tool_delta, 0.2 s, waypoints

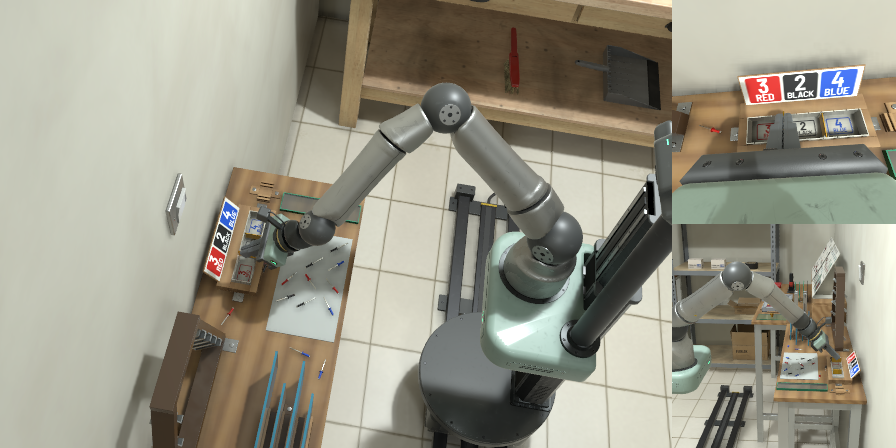R -107 1601 886, -69 71 12, 17 0 99, 1. Camera 1659, 5 86 52, 100 -6 0

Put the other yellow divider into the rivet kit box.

R498501502500500500499
